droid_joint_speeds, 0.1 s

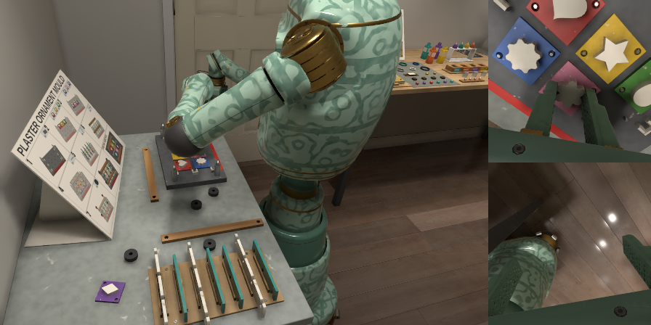R joints 7 5 22 102 134 135 109, 355 -384 -9, 0 0 -100, 0 -100 0, 110. L joints 56 11 -87 98 88 -111 -2, 339 -16 40, 0 0 -100, 83 -56 0, 28. Torso joints 376. Base. Camera 109 925 679, 7 -81 -58, -99 -14 8

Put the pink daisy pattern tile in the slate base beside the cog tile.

[0.00, 0.00, 0.00, 0.00, 0.00, 0.00, 0.00, 0.00, 0.00, 0.01, 0.00, 0.02, -0.01, 0.00, 0.01, 0.65, 0.000, 0.000, 0.000, 0.00]
